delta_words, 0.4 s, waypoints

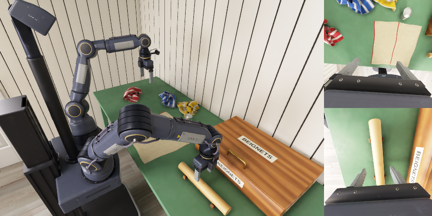R 181 677 498, 1 100 0, 81 0 58, 70. L -101 446 1035, 0 100 0, 53 0 -85, 110. Base. Camera 794, 0 55 84, 100 1 0

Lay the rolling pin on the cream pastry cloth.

R right 4 down 52 near 2 tipaway 0 close 3 L right 0 B500500500
